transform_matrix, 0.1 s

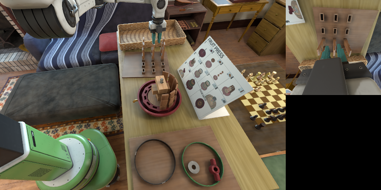R 838 145 214, 0 0 -100, -93 36 0, 26. Base. Camera 330 -452 705, 32 48 -82, 82 -57 -1
matrix: -0.364 -0.931 -0.002 0.838 -0.931 0.364 -0.001 0.145 0.002 0.001 -1.000 0.214; gripper: 0.026
base: 0.000 0.000 0.000

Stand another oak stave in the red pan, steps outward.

matrix: -0.513 -0.858 -0.002 0.856 -0.858 0.513 -0.001 0.183 0.002 0.001 -1.000 0.208
